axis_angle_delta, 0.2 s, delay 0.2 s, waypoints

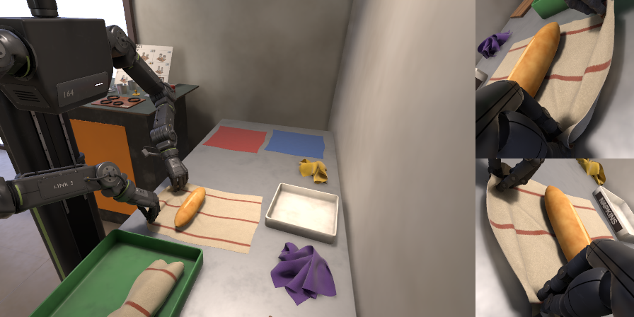R 343 -99 832, 0 0 -100, 77 64 0, 0, tips 11 36 105, 20 41 105, 5 43 107, -11 38 102, -23 40 92. L 339 81 813, 1 -1 -100, -79 61 -2, 0, tips 12 -31 105, 16 -41 105, 2 -38 105, -11 -38 102, -24 -40 92. Base. Camera 755 -643 1383, -22 85 -48, 97 26 3

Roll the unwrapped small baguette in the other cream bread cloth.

right position: 0.2 -0.1 0.0; thumb: 0.4 2.2 -1.0; index: -0.4 -1.1 -0.5; middle: -0.1 -0.9 -0.5; ring: 0.0 0.1 0.0; little: 0.0 0.0 0.0
left position: 0.2 0.1 0.6; gripper: 0.1; thumb: 0.3 -2.4 -1.1; index: 0.0 1.3 -0.6; middle: 0.2 0.6 -0.4; ring: 0.0 0.0 0.0; little: 0.0 0.0 0.0
base: 0.0 -0.1 0.0
